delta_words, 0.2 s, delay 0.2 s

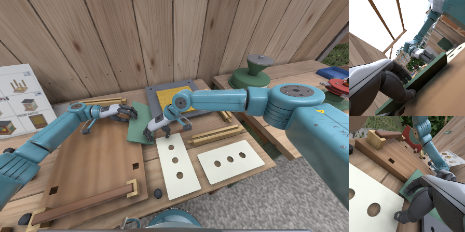R -71 465 290, -1 100 0, -99 -1 -14, 57, tips 15 11 124, 24 82 126, 7 83 125. L -201 432 372, 73 67 9, -67 74 -9, 26, tips 15 -26 124, 24 -68 126, 6 -67 125. Base. Head 0 48. Camera 494, 0 74 67, 100 0 0

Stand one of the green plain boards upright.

R down 3 tipaway 0 open 2t500499500i500504500m500500500 L right 0 close 18t501485497i499510498m500508498
